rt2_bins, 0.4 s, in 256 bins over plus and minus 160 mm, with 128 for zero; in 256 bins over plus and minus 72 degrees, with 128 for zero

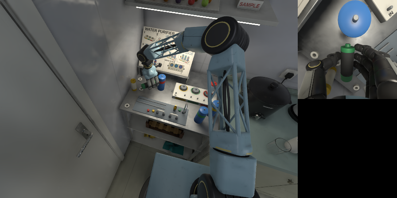R 713 389 897, 9 -11 -99, -78 -63 0, 35, tips 0 -30 175, 30 28 178, 0 29 178, -30 28 178. Base. Camera 11 223 1674, 57 15 -81, 25 -97 0

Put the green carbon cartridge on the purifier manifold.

0 130 118 200 123 124 128 220 128 128 128 128 128 128 128 128 128 128 128 128 128 128 128
